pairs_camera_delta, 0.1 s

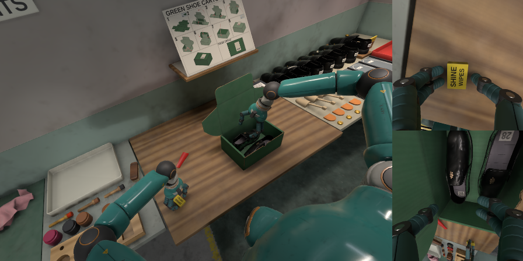R 246 -9 932, -23 63 74, 59 70 -40, 66, tips 0 -42 146, 12 42 146, -12 40 146. L -76 311 860, 14 71 69, 67 -58 46, 46, tips 0 32 146, 12 -32 146, -12 -31 147. Base. Camera 824, -14 -70 -70

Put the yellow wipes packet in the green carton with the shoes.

R: position x=+0 y=-1 z=+0 grip=-1 thumb thumb_x=+0 thumb_y=+0 thumb_z=+0 index index_x=+0 index_y=+0 index_z=+0 middle middle_x=+0 middle_y=+0 middle_z=+0 | L: position x=+0 y=+0 z=-1 rotation rx=+0.1 ry=+0.2 rz=-0.2 grip=-8 thumb thumb_x=+0 thumb_y=-5 thumb_z=+0 index index_x=+0 index_y=+5 index_z=+0 middle middle_x=+0 middle_y=+5 middle_z=+0 | base forward=+0 left=+0 turn_left=+0.0
